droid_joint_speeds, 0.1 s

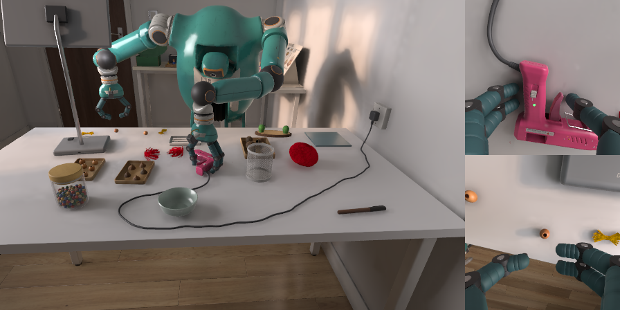R joints -15 61 22 136 65 -97 94, 234 -420 58, 0 0 -100, 39 -92 0, 30, tips 0 -24 130, 12 23 131, -12 23 131. L joints 81 13 -51 56 -125 91 -68, 550 -20 17, -1 0 -100, -50 -86 0, 62, tips 0 40 146, 12 -39 146, -12 -39 147. Torso joints 441. Base. Camera 1375 54 452, -90 2 -43, 0 100 3

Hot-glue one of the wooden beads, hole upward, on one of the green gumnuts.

[-0.01, 0.00, 0.00, 0.00, 0.00, 0.00, 0.00, 0.76, 0.000, 0.000, 0.000, 0.000, 0.000, 0.000, 0.000, 0.000, 0.000, 0.02, 0.03, 0.01, 0.09, 0.03, 0.07, 0.04, 0.51, 0.000, 0.000, 0.000, 0.000, 0.000, 0.000, 0.000, 0.000, 0.000, 0.000, 0.000, 0.000, 0.00]
